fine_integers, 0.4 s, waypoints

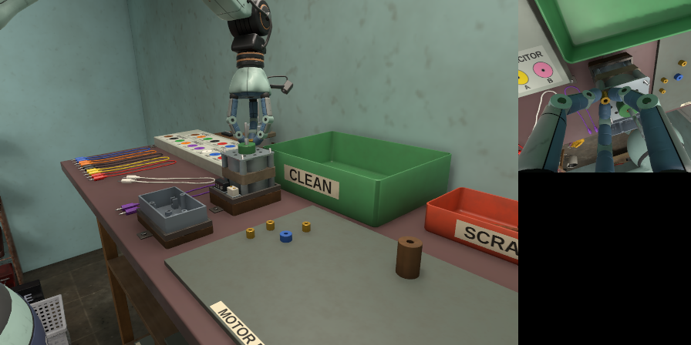R 531 212 123, -16 -16 -97, -67 -71 23, 13, tips 0 -14 147, 13 7 146, -13 8 147. Base. Camera 93 -427 300, 55 77 -31, 80 -59 -5
53070,21164,12315,27211,-10788,-1361,1257,0,-1361,14655,1260,715,14621,-1262,764,14740,0,0,0

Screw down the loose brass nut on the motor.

53049,21223,12292,29333,2900,-3222,2689,0,-2083,14649,1787,1053,14610,-1917,1056,14625,0,9,0
